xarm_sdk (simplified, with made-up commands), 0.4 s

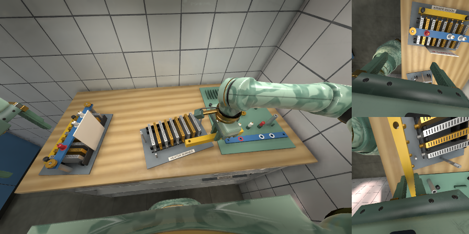R 358 -182 112, 0 -1 -100, 99 14 -1, 20. L 301 343 248, 1 0 -100, 98 -18 1, 110. Base. Camera 152 -7 516, 61 -6 -79, -10 -100 0
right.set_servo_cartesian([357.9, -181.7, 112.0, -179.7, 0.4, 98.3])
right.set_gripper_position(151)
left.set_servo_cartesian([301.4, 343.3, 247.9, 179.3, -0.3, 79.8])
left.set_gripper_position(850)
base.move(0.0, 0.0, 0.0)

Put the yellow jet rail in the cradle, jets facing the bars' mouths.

right.set_servo_cartesian([356.4, -69.9, 113.8, -179.8, 0.0, 103.0])
right.set_gripper_position(1)
left.set_servo_cartesian([301.3, 343.4, 248.0, 179.3, -0.2, 79.8])
base.move(-0.1, 0.0, 0.0)
